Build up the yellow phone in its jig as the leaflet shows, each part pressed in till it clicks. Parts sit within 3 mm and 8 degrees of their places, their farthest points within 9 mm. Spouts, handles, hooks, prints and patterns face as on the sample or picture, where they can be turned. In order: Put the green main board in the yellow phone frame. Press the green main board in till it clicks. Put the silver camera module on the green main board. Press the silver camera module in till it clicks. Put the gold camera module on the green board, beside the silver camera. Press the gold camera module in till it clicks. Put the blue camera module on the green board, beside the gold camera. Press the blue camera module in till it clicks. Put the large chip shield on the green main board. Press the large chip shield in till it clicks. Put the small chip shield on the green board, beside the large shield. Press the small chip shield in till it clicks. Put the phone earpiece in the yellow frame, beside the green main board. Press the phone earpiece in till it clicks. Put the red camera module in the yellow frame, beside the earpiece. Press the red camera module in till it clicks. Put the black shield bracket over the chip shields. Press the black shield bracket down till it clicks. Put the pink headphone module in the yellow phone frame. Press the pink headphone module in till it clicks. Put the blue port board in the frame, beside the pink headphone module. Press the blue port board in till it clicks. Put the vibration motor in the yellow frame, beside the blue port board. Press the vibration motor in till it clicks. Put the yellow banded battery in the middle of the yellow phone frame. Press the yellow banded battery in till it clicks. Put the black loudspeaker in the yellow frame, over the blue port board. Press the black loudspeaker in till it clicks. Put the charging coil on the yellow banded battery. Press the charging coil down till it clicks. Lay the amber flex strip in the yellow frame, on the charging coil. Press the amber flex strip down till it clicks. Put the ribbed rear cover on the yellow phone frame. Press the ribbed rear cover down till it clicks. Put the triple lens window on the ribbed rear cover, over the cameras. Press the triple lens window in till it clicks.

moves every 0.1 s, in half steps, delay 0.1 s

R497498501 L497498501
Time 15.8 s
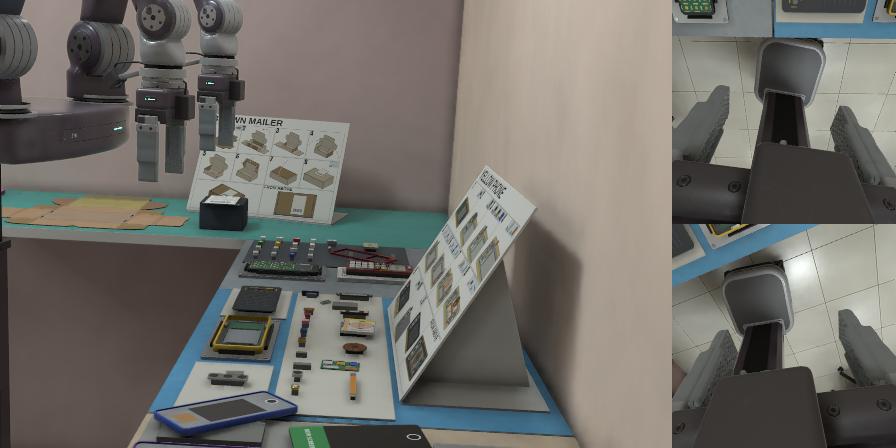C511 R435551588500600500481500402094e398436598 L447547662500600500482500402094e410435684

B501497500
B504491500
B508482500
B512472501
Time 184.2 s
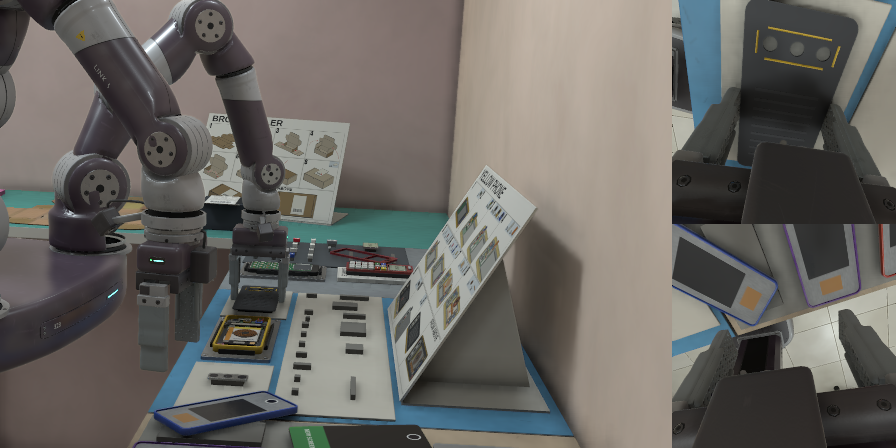C511 R457587491500600500482500402094e409482506 L469613643500600500600500499075e442493628

L497482497
L498474488
L498472473
L496474451
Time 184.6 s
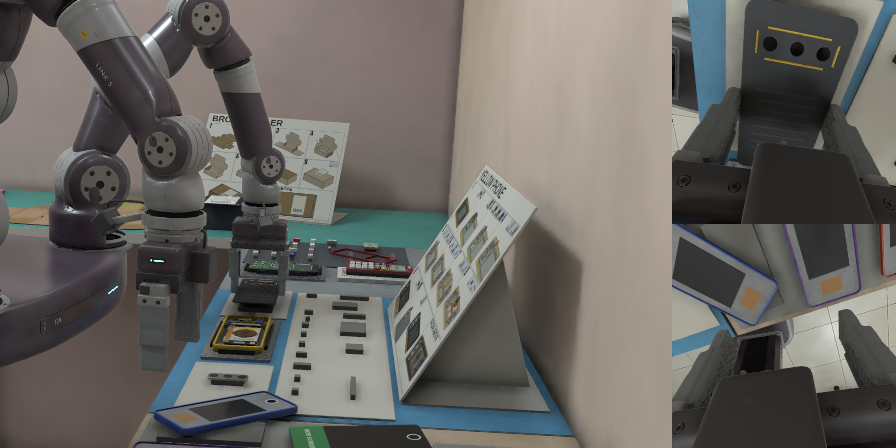C511 R457587491500600500482500402094e410481506 L469609643500600500600500499075e440490626

L495478431
L497480417
L496484408
L496490403
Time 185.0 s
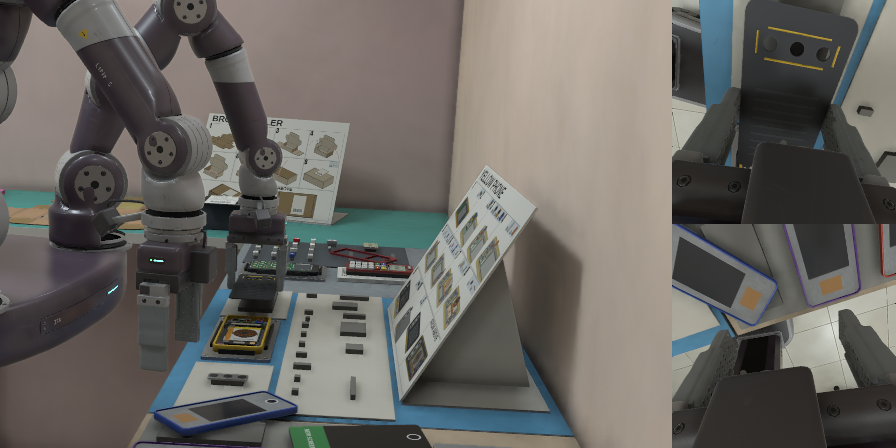C511 R457587491500600500482500402094e410481506 L468604629500600501600500499075e437486617

L496496403
L496502403
L496508403
L496514414
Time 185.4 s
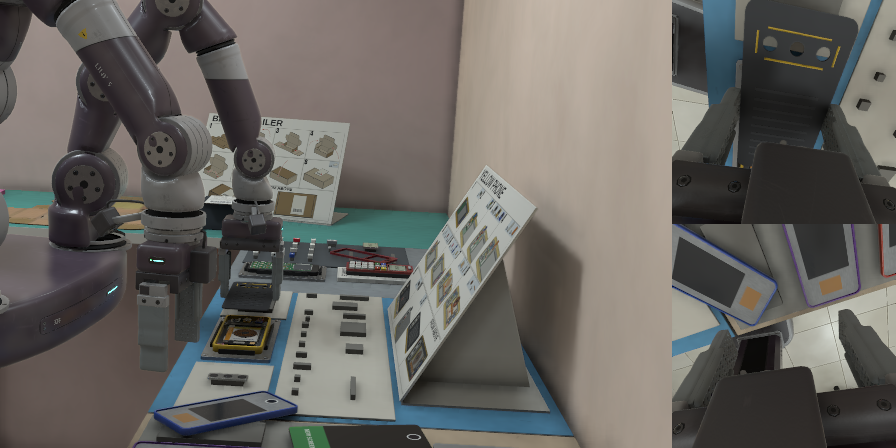C511 R457587491500600500482500402094e410481506 L468604609500600502600500499075e435485607

L497518428
L497522447
L496522466
L498514484
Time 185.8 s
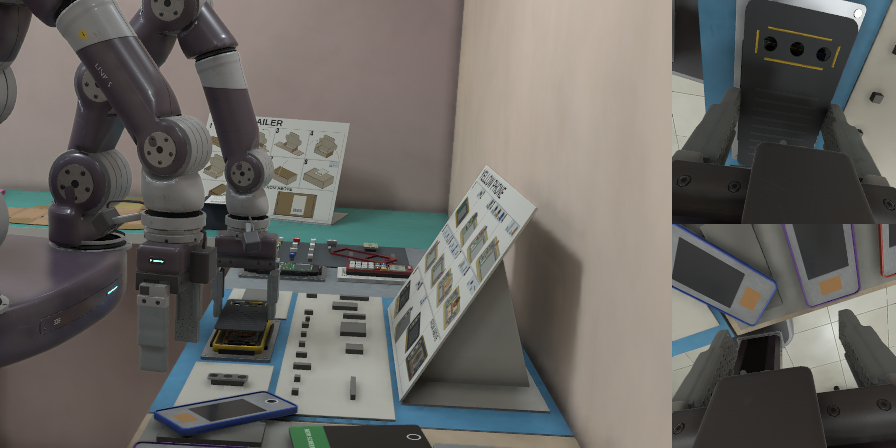C511 R457587491500600500482500402094e410481506 L468607594500600501600500499075e438487599

hold
hold
hold
hold
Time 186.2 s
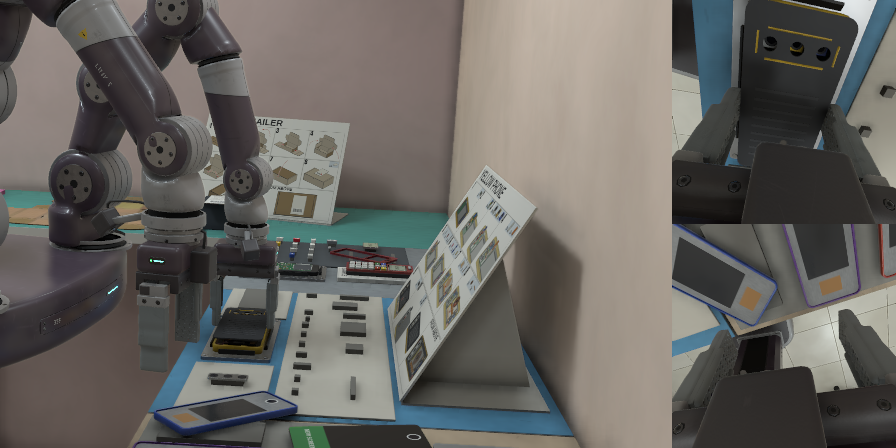C511 R457587491500600500482500402094e410481506 L468609592500600501600500499075e440488597

L497502501
L497508501
L497510501
L498506499
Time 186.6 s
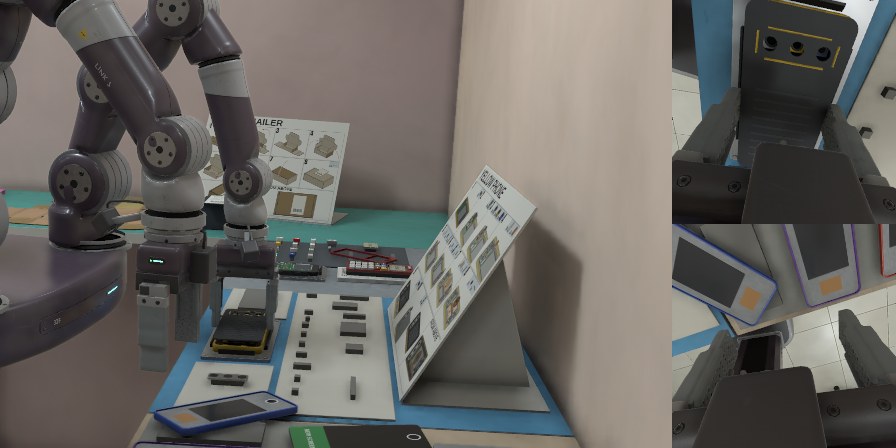C511 R457587491500600500482500402094e410481506 L468610592500600500600500499075e441489597

L498502499
L497500501500500500504
hold
hold
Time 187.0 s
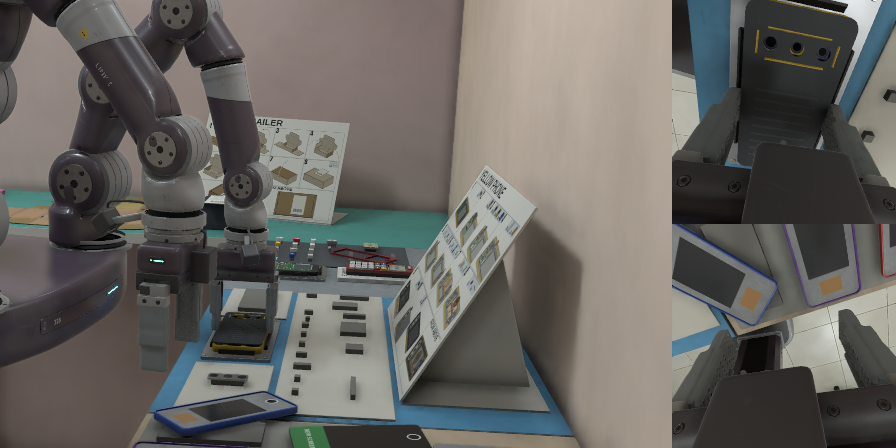C511 R457587491500600500482500402094e410481506 L468611592500600500600500499079e442489597

hold
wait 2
L500492500
L500488500
L497488501
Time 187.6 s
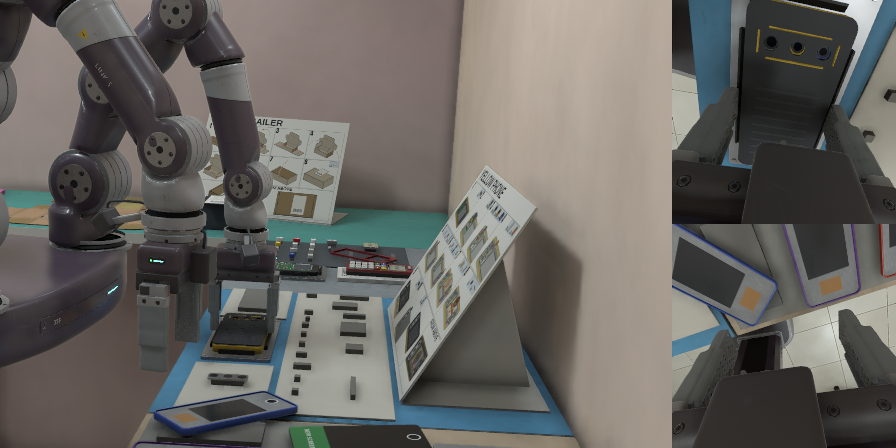C511 R457587491500600500482500402094e410481506 L468611592500600500600500499079e441489597

L497492501500500500471
hold
hold
hold
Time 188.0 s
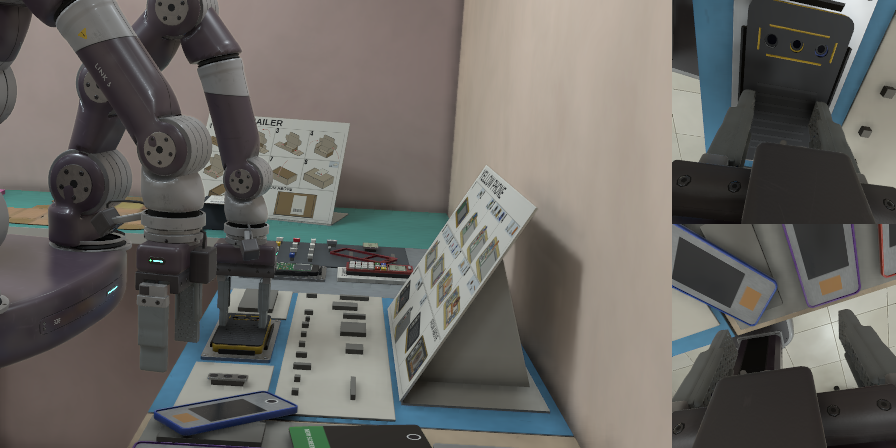C511 R457587491500600500482500402094e410481506 L468609592500600500600500499050e440488597

L497500501
L497502501
L497506501
L500508500
L499508502
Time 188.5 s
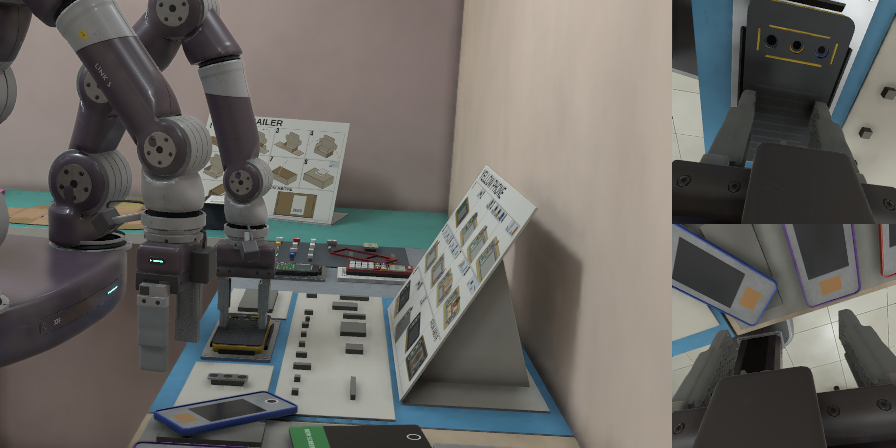C511 R457587491500600500482500402094e410481506 L468610592500600500600500499050e441489597

L497508501
L497512501
L497516501
L497518501
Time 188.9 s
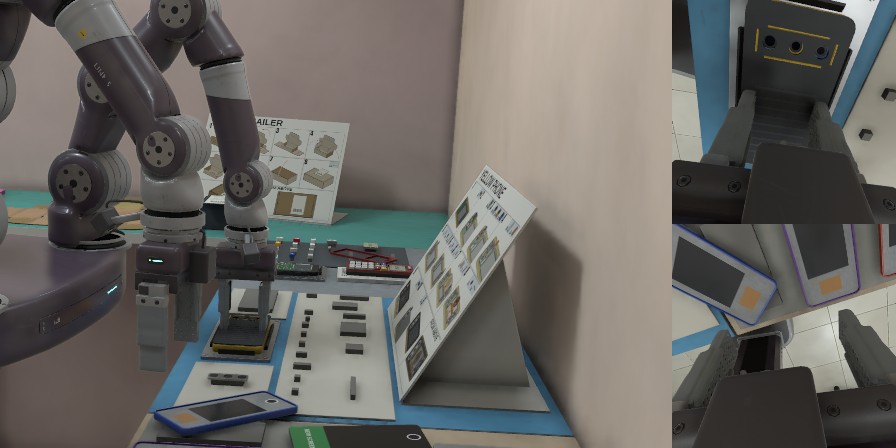C511 R457587491500600500482500402094e410481506 L468611592500600500600500499050e442489597

hold
hold
L497524501
L497528501
hold
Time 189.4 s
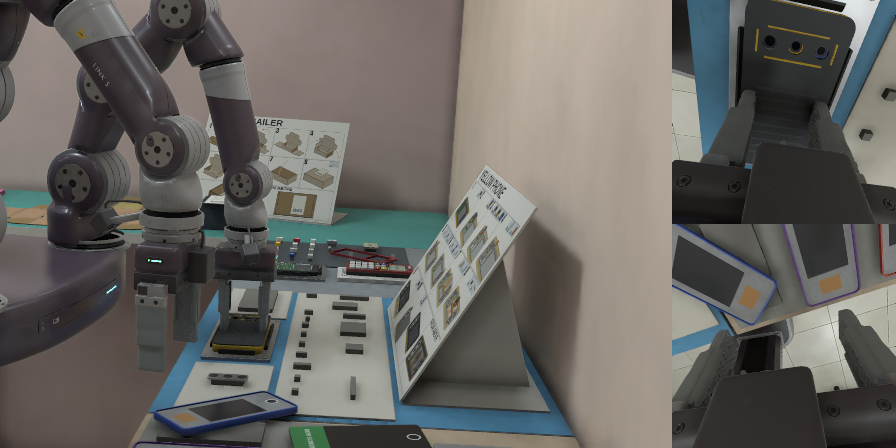C511 R457587491501600500482500402094e410481506 L468611592500600500600500499050e442489597

hold
L497518501
L497510501
L497498501
L496486499500500500512
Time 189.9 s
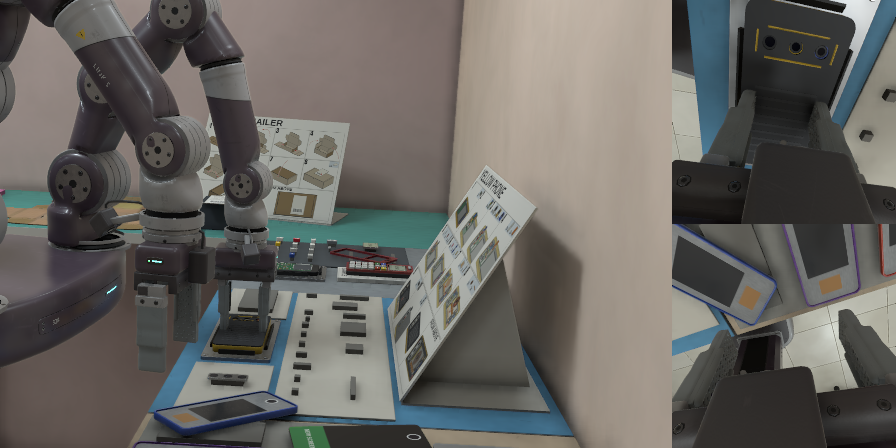C511 R457587491500600500482500402094e410481506 L468611592500600500600500499050e442490597

L496474488
L498470473
L499474454
L500478435
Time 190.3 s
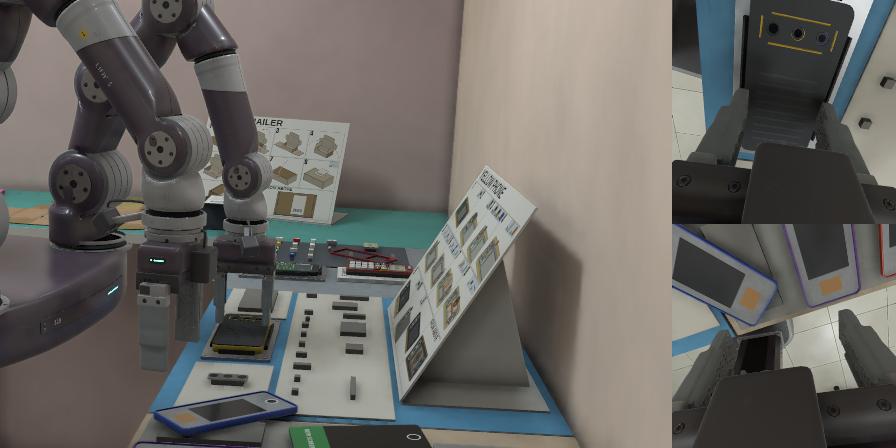C511 R457587491500600500482500402094e409481506 L468607589500600501600500499062e438487596

L500480420
L500484409
L497492406
L497496406
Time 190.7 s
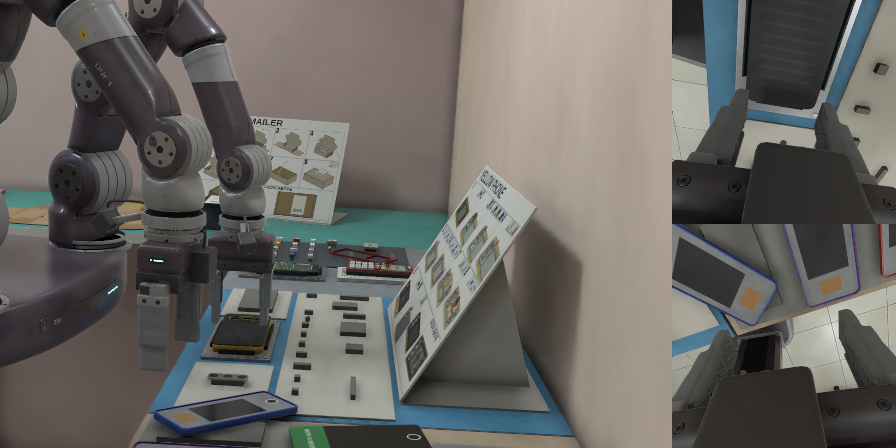C511 R457587491500600500482500402094e410481506 L468603574500600501600500499062e435487589

L499502407
L500506408
L499512416
L498516430
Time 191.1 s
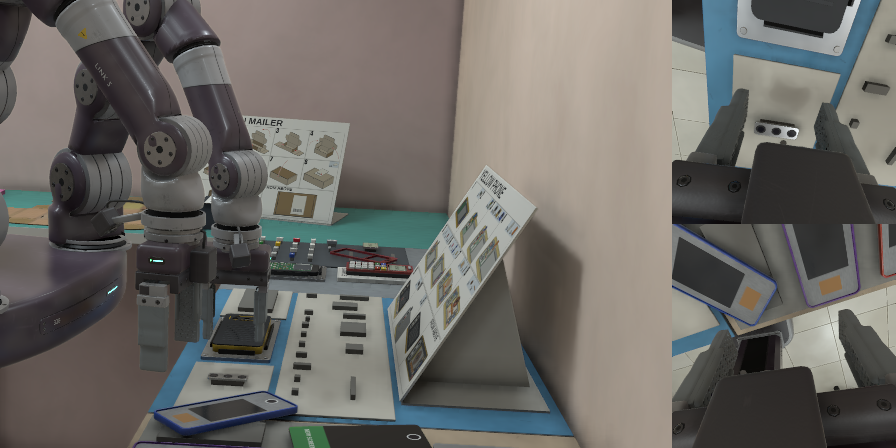C511 R457587491500600500482500402094e410481506 L468603554500600502600500499062e436490579

L499522450
L499522470
L499514487
hold
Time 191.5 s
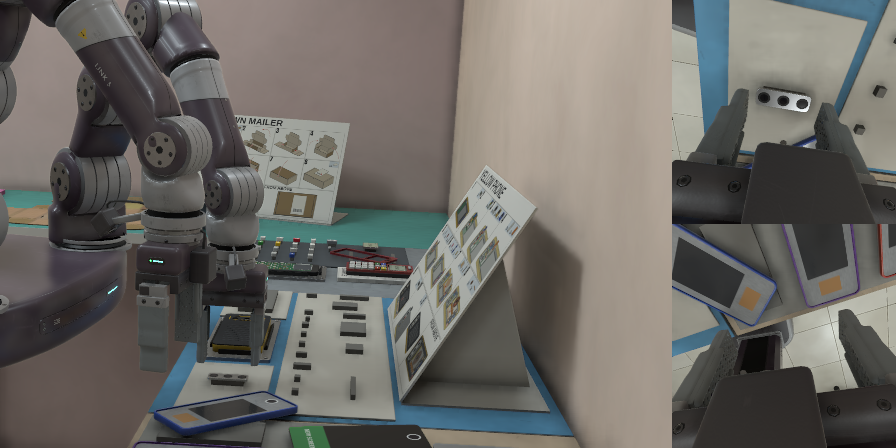C511 R457587491500600500482500402094e410481506 L468607543500600501600500499062e438495571

hold
hold
hold
hold
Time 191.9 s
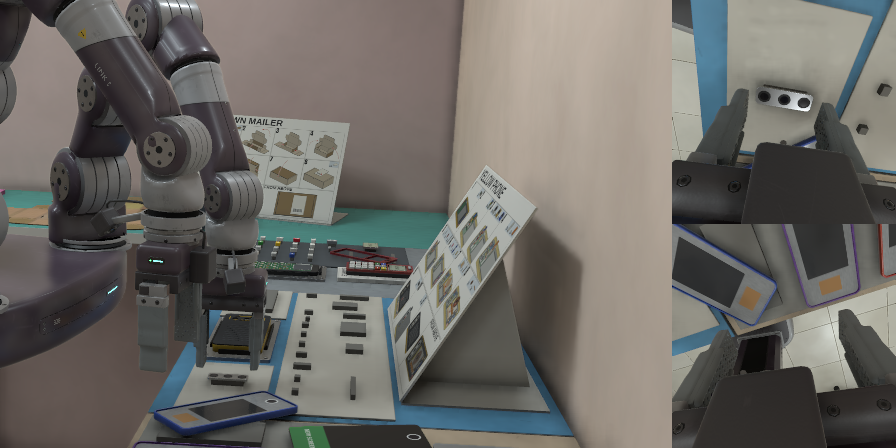C511 R457587491500600500482500402094e410481506 L468608542500600501600500499062e438495571

hold
L499498504
hold
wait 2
L499510502
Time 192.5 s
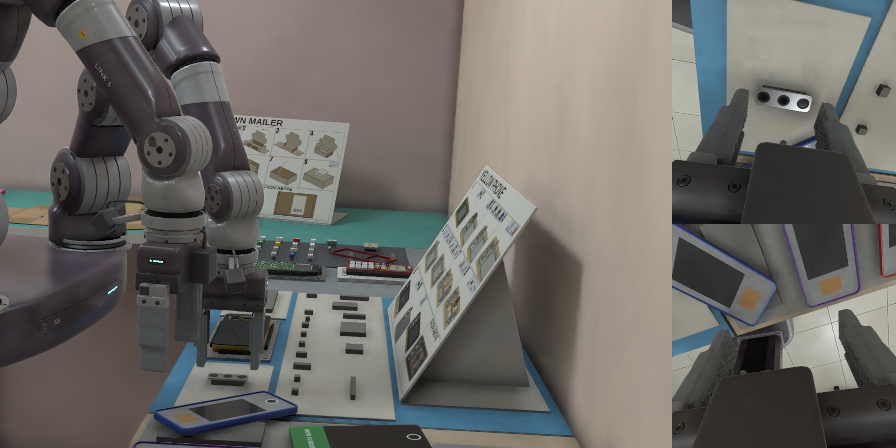C511 R457587491500600500482500402094e410481506 L468608542500600501600500499062e438495571

L499518502
L499520502
L497516501
L497510501498500499500
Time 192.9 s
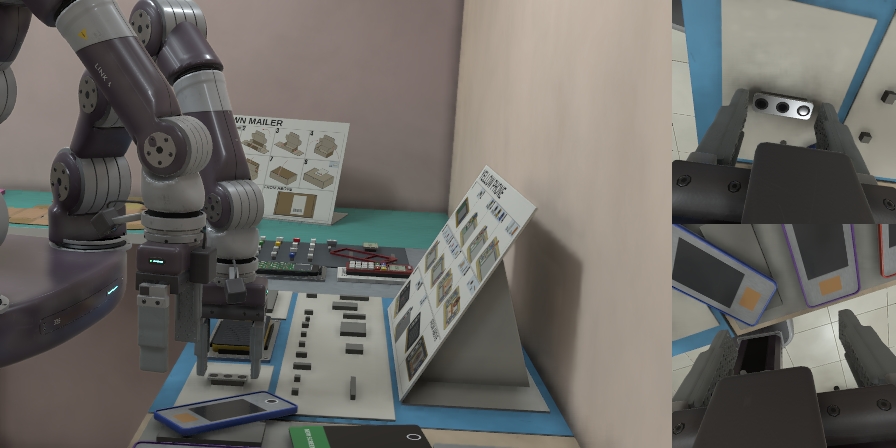C511 R457587491500600500482500402094e410481506 L468612542500600501600500499062e439497570

hold
hold
hold
L499498502500500500490
hold
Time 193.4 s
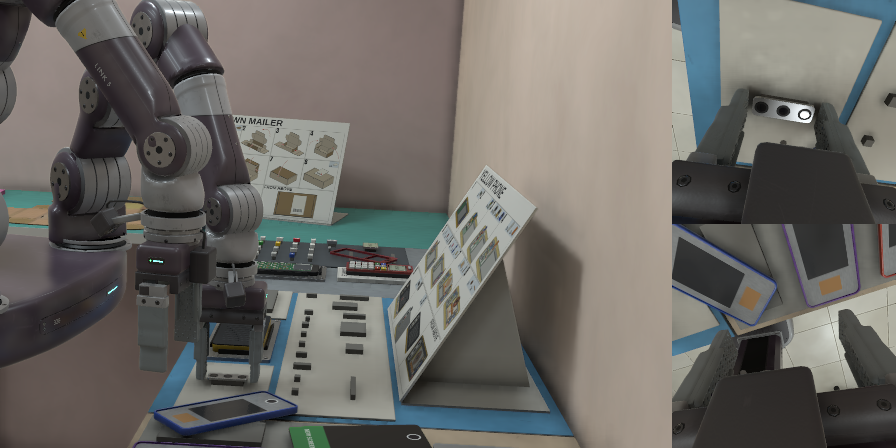C511 R457587491500600500482500402094e410481506 L468613542500600500600500499062e440498569

hold
hold
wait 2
L499494502
L497488501
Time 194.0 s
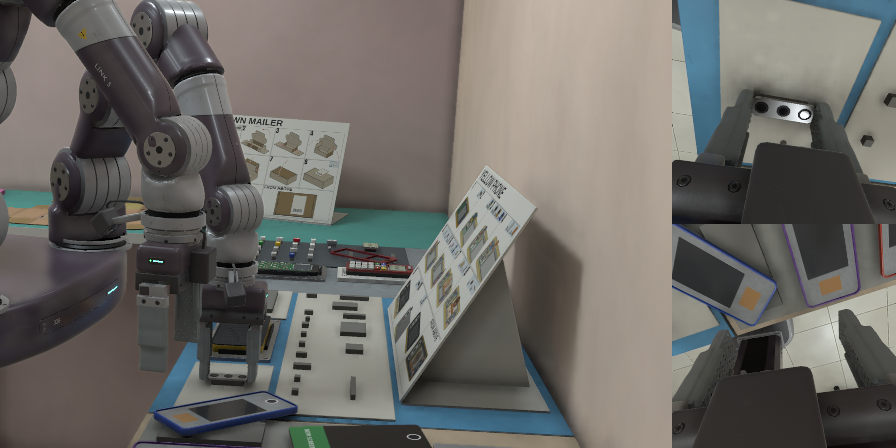C511 R457587491500600500482500402094e410481506 L468613542500600500600500499054e440498569

L497482501
L499478504
L499476514
L499476530
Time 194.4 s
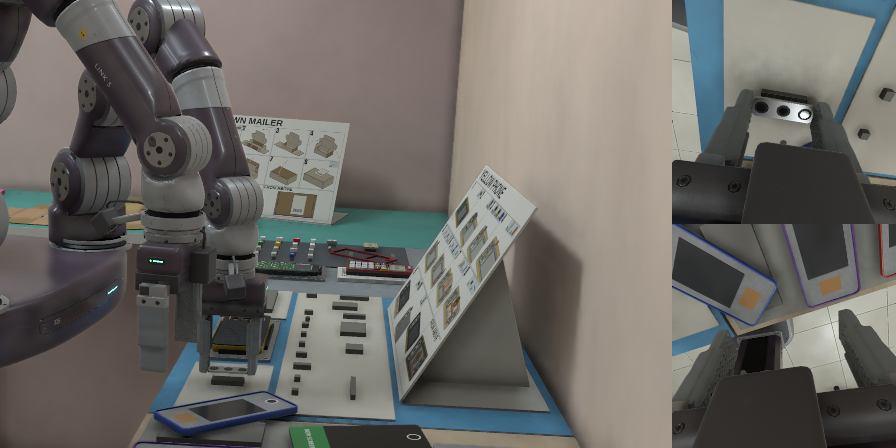C511 R457587491500600500482500402094e410481506 L468610542500600500600500499054e438496571

L499478551
L498478570
L498482585
L498484596
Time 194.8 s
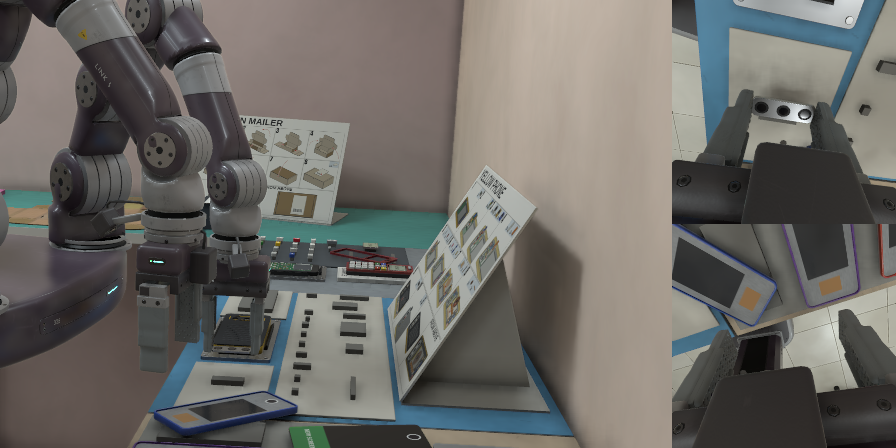C511 R457587491500600500482500402094e410481506 L468605552500600500600500499054e436491578

L498488601
L498492603
L498498601
L498502601
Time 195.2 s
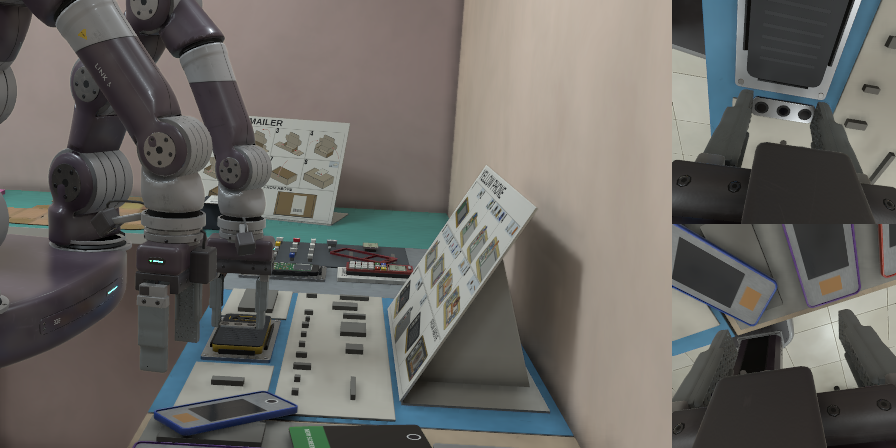C511 R457587491500600500482500402094e410481506 L468603572500600499600500499054e434487590

L498506601
L498508601
L498512590e515502538
L498516575e520506532
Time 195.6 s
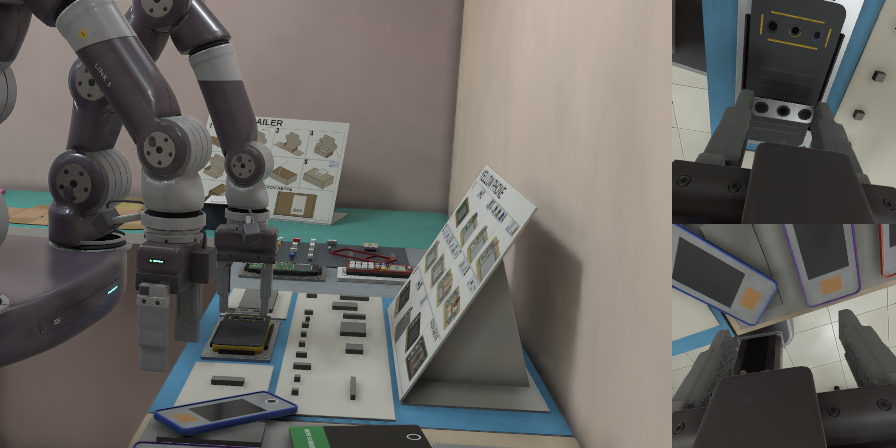C511 R457587491500600500482500402094e410481506 L468604593500600499600500499054e435486600

L498520553e523510522
L497520535e520512514
L500512517e513508505
L498504506e504504500
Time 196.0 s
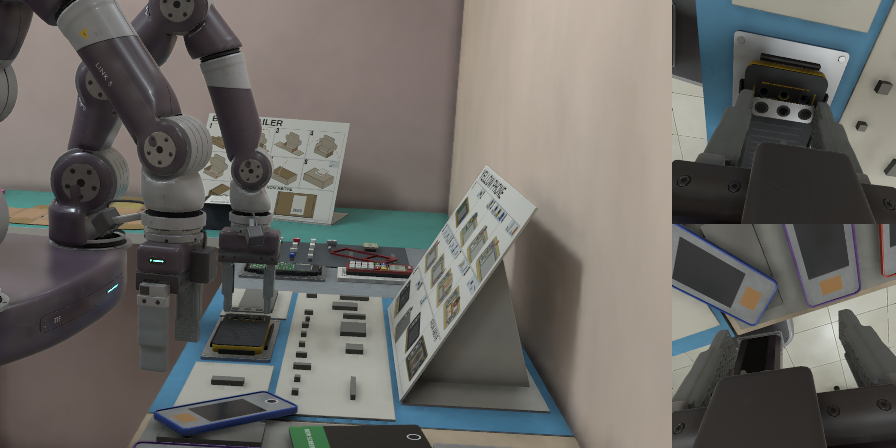C511 R457587491500600500482500402094e410481505 L468608605500600499600500499054e439487605

Le501500498
hold
hold
hold
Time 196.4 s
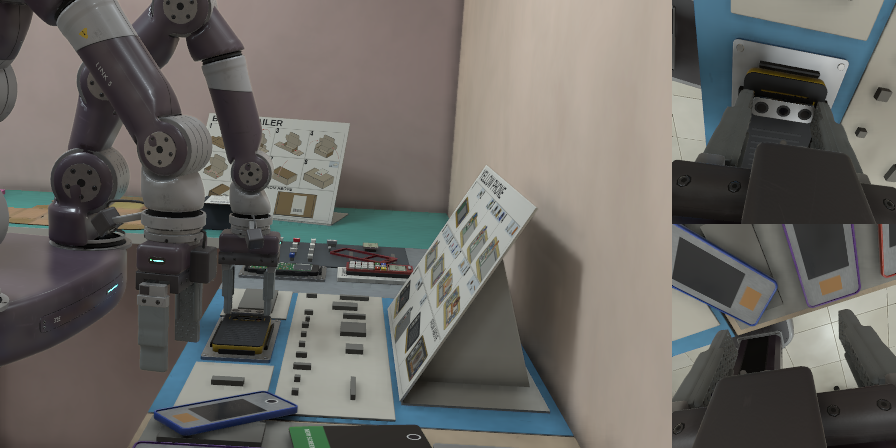C511 R457587491500600500482500402094e410481505 L468608606500600500600500499054e439487606

hold
L498498499
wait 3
L498504499
L498510499
L498510499
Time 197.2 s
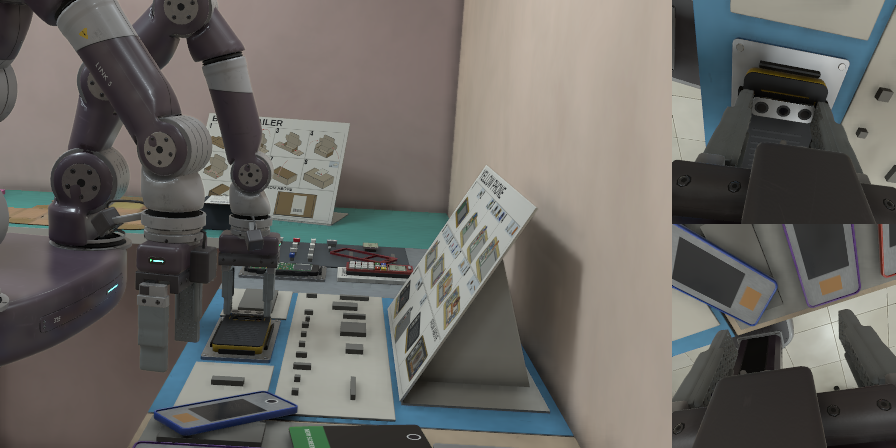C511 R457587491500600500482500402094e410481505 L468609606500600500600500499054e440488605

L497508501
hold
L498500499500500500504
hold
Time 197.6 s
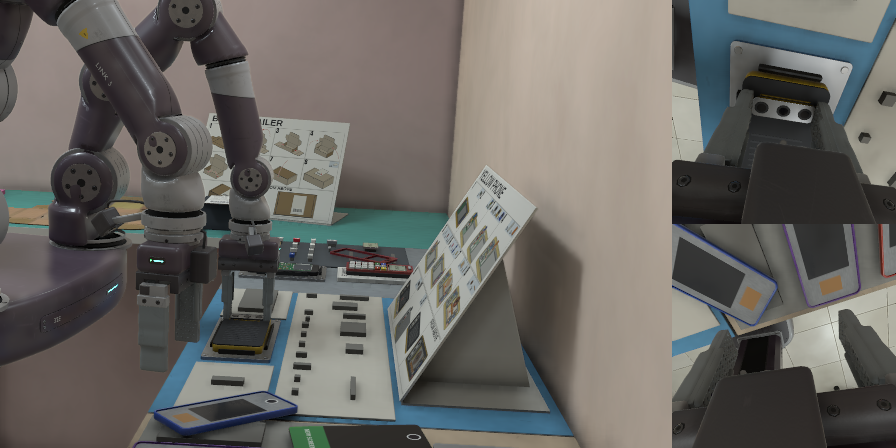C511 R457587491500600500482500402094e410481505 L468611606500600500600500499056e441489605

hold
hold
L497494501
L497488501
L497488501
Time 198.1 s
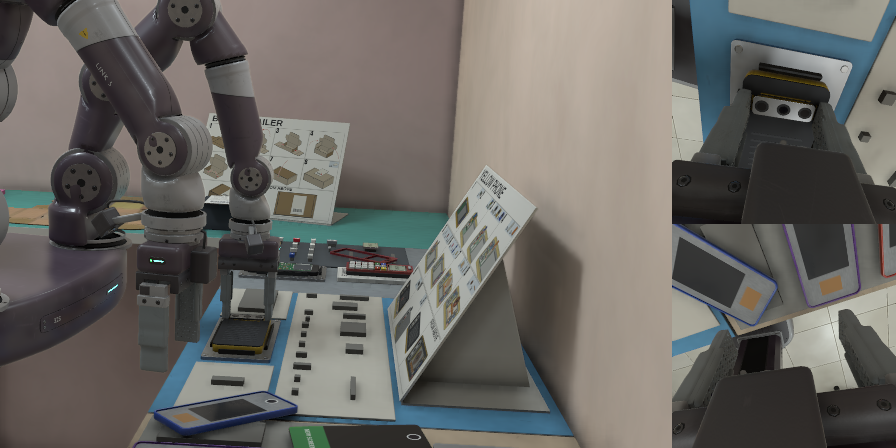C511 R457587491500600500482500402094e410481505 L468610606500600500600500499058e441489605

L498492499500500500473
hold
hold
L499500502
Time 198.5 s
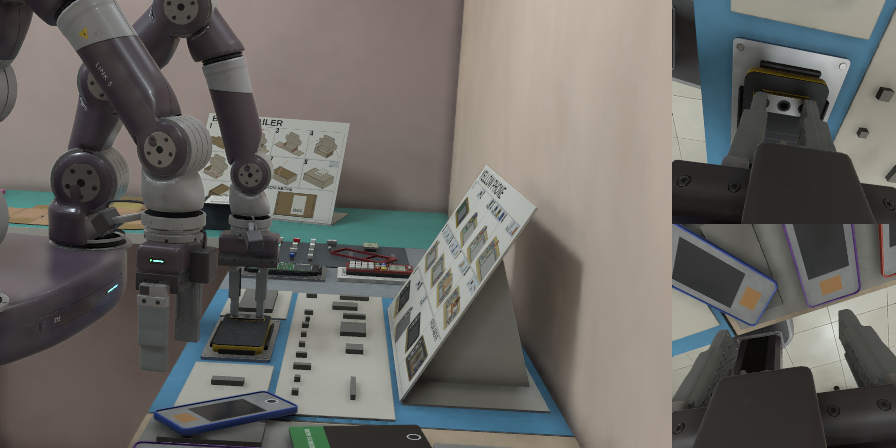C511 R457587491500600500482500402094e410481505 L468609606500600500600500499031e440488605

hold
L498502499
L498504499
L497506501
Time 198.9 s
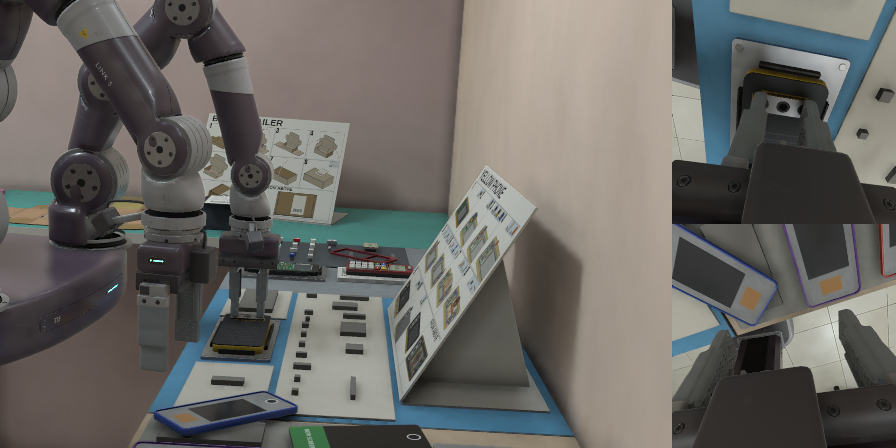C511 R457587491500600500482500402094e410481505 L468609606500600500600500499031e440488605

L497508501
L498510499
L498510499
hold
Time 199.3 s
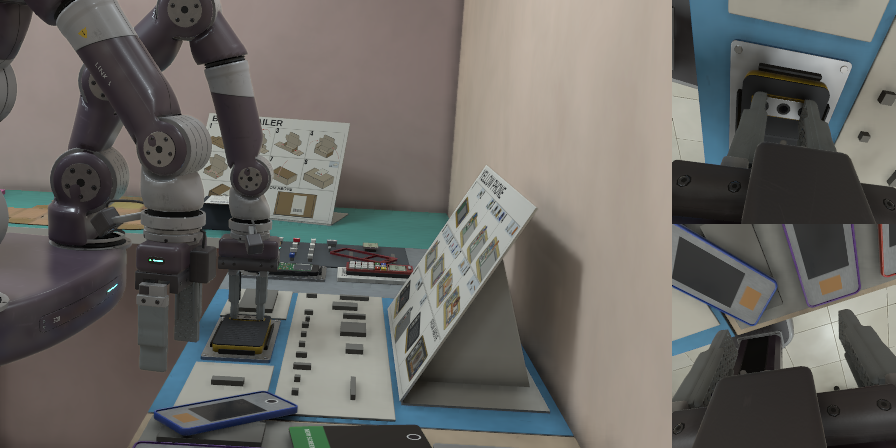C511 R457587491500600500482500402094e410481505 L468610606500600500600500499031e441489605

hold
L498504499
L498498499
L498488499
L498478499500500500540
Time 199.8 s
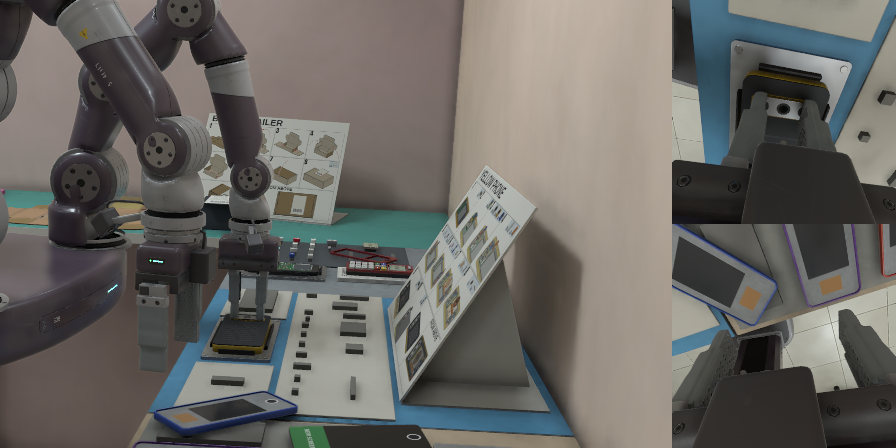C511 R457587491500600500482500402094e410481505 L468610606500600500600500499031e441489605

L497470501500500500540
L497464501500500500540
L498456499500500500522
L498452499
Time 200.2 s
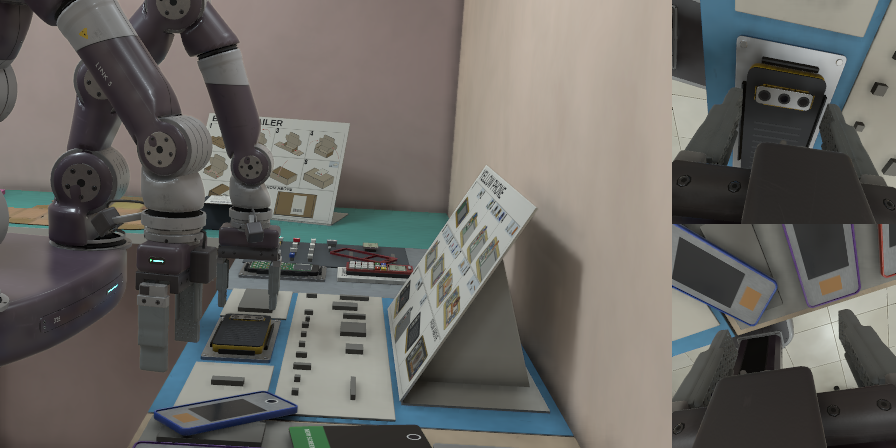C511 R457587491500600500482500402094e410481505 L468605606500600500600500499083e436485605

L500464500
L500482500
L500494500
hold
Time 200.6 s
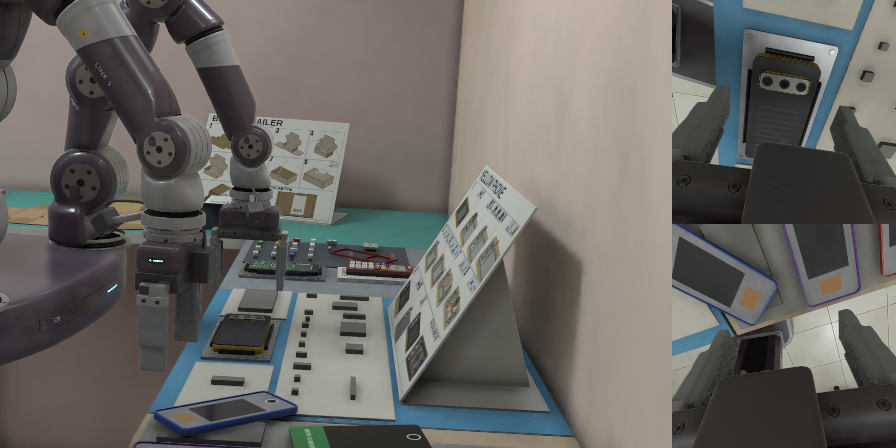C511 R457587491500600500482500402094e410481505 L468597606500600500600500499094e429482605

hold
hold
hold
hold
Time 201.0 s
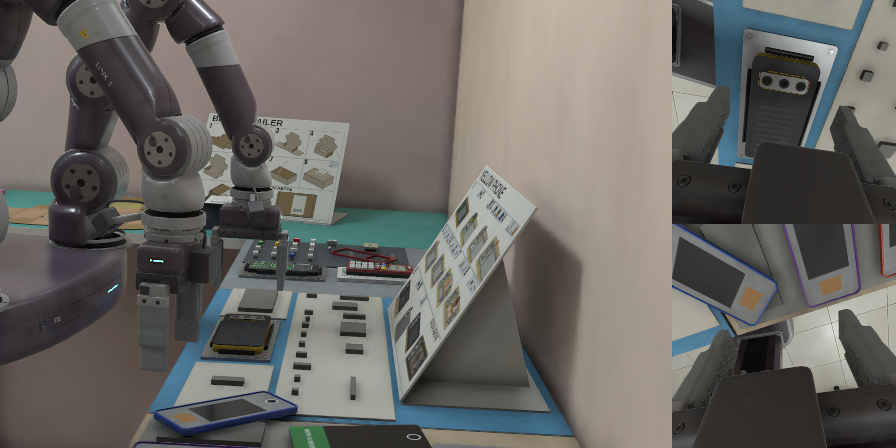C511 R457587491500600500482500402094e410481505 L468597606500600500600500499094e429482605

hold
hold
hold
hold
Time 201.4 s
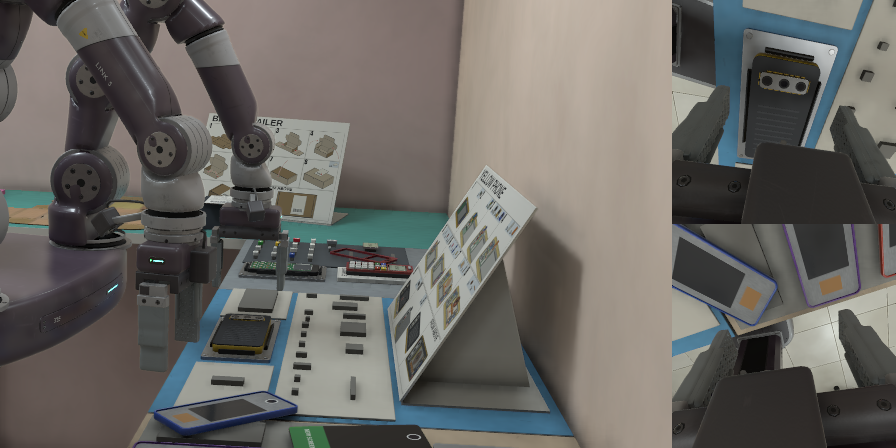C511 R457587491500600500482500402094e410481505 L468597606500600500600500499094e429482605

done
